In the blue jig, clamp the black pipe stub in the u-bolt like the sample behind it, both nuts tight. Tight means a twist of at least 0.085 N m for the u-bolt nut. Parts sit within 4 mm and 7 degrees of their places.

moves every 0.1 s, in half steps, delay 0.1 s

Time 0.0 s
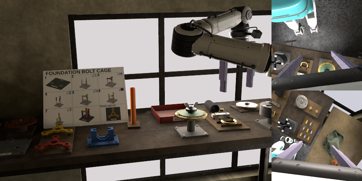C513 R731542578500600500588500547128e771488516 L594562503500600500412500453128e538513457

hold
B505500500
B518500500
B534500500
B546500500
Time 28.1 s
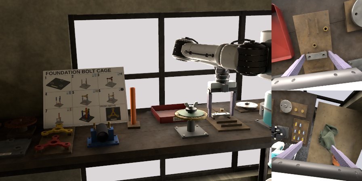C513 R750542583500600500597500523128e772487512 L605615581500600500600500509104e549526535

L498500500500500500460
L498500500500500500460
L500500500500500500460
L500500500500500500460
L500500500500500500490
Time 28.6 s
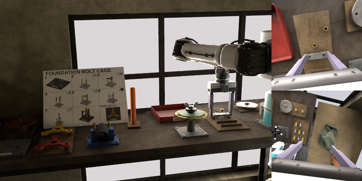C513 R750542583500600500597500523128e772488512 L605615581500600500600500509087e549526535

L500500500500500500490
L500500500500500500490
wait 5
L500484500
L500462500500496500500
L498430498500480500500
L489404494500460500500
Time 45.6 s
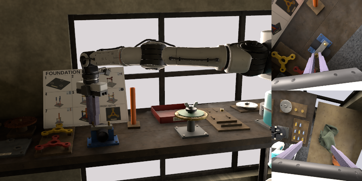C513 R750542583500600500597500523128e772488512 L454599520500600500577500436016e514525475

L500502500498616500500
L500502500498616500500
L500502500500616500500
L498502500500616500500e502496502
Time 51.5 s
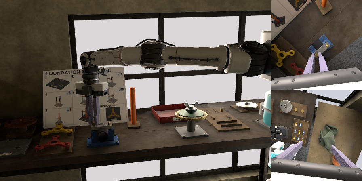C513 R750542583500600500597500523128e772488512 L454599520500600500586500450016e514525475

L500500500500616500500
L500500500500616500500
L500500500500616500500e501494504
L500500500500616500500
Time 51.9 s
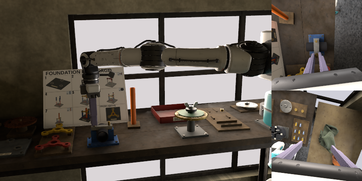C513 R750542583500600500597500523128e772488512 L454599520500600500527500404016e514526475

L500500500498616500500
L500500500498616500500
L500500500500616500500
L500500498500616500500
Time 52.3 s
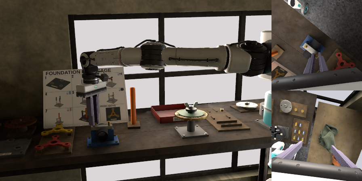C513 R750542583500600500597500523128e772488512 L454599521500600500434500425016e514526475

L500500498500616500500
L500500500500616500500e502496502
L500500500500616500500
L500500500500616500500
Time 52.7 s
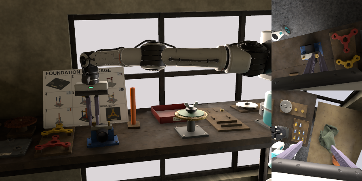C513 R750542583500600500597500523128e772488512 L454599520500600500400500503016e514526475

L500500500500616500500
L500500500500614500500
L500500500500614500500e502496500
L500500500500616500500
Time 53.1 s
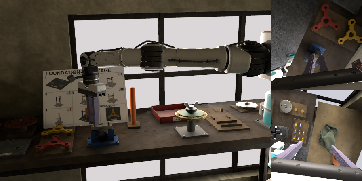C513 R750542583500600500597500523128e772488512 L454599520500600500438500578016e514527475

L500500500500616500500
L500500500500608500510
L500500500500568500509
L500500500500524500500
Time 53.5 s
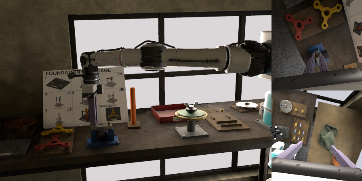C513 R750542583500600500597500523128e772488512 L454599520500600500508500600016e514526475

hold
L500500500500492500500
L500500500500450500500
L500500500500408500500
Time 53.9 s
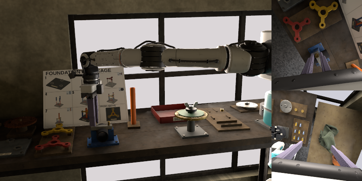C513 R750542583500600500597500523128e772488512 L454599520500600500511500599025e514527475

L500500500500390500500e502494502
L500500500500386500500
L500500500500384500500
L500500500500384500500
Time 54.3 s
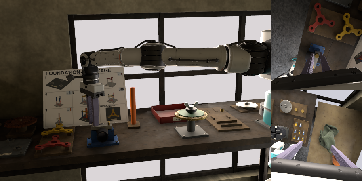C513 R750542583500600500597500523128e772487512 L454599521500600500434500575025e514526475

L500500498500386500500
Re498500500 L500500500500386500500e500494498
L500500500500384500500
L500498502500384500500
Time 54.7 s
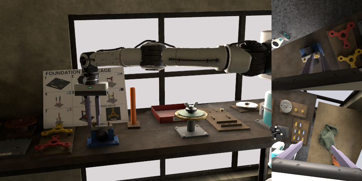C513 R750542583500600500597500523128e772487512 L454599520500600500400500498025e514526475

L500500500500386500500
L500502498500386500500
L500500500500386500500e502492502
L500500500500386500500
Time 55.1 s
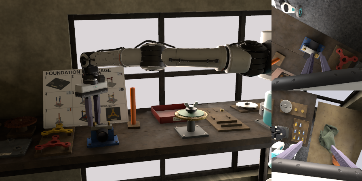C513 R750542583500600500597500523128e772487512 L454599520500600500429500429025e514526475

L500498502500384500500
L502500498500384500500
L500500500500386500500
L500502500500386500500
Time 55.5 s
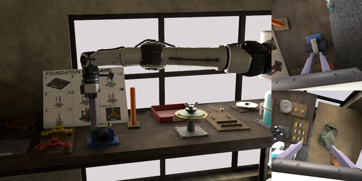C513 R750542583500600500597500523128e772487512 L454599520500600500520500402025e514525475

L500500502500386500500
L500500500500386500500e502494502
L500500500500384500500
L500498500502384500500
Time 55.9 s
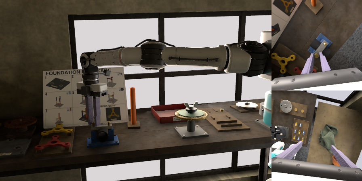C513 R750542583500600500597500523128e772487512 L454599520500600499582500442025e514525476

L500500498500386500500
L500502498500394500475
L500500502500434502500
L500500500500476500500
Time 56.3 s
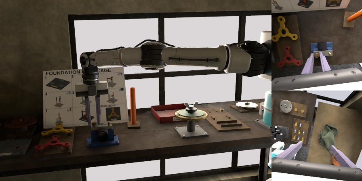C513 R750542583500600500597500523128e772487512 L454599520500600500597500523025e514525475

L500500500500496500500
hold
hold
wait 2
L500500500500550500500e500494502
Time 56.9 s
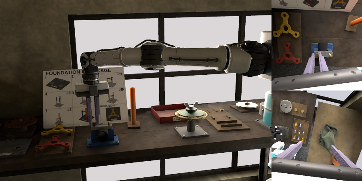C513 R750542583500600500597500523128e772487512 L454599520500600500594500534016e514526475

L500500502500598500500
L500500502500614500500
L500500500500616500500
L500500500500616500500
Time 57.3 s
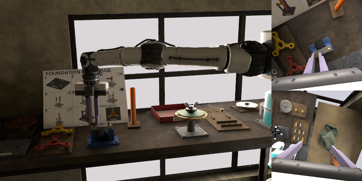C513 R750542583500600500597500523128e772487512 L454599520500600500597500476016e514525475

L500500500500616498500
L500500500500616498500e501498508
L502500500500616500500
L502500500500616500500
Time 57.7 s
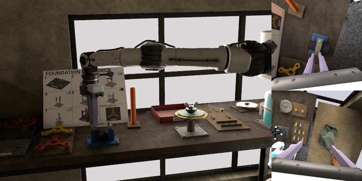C513 R750542583500600500597500523128e772487512 L454599520500600500543500410016e514526475

L502500500500616500500
L500500500498616500500e501498504
L500500500498616500500
L500500500500616498500
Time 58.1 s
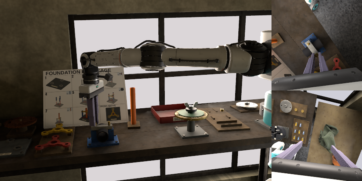C513 R750542583500600500597500523128e772487512 L454599521499600500458500409016e514526475

L500500498500616500500
L502500498500616500500e500496500
L500500498498616500500
L500500500498616500500
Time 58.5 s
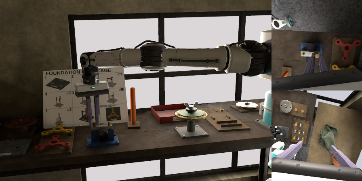C513 R750542583500600500597500523128e772487512 L454599520500600501403500475016e514526475

L500500500500616500500
L500500500500616500500
L500500500500616500500
Re500502500 L498500500500616500500e500496500
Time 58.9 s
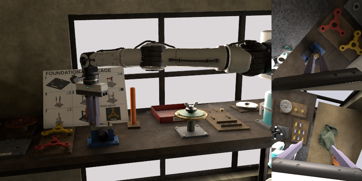C513 R750542583500600500597500523128e772487512 L454600520500600500419500559016e514527475

L498500500500614500500
L498500500500616502500
L500500500500608502510
L498500500500566500509
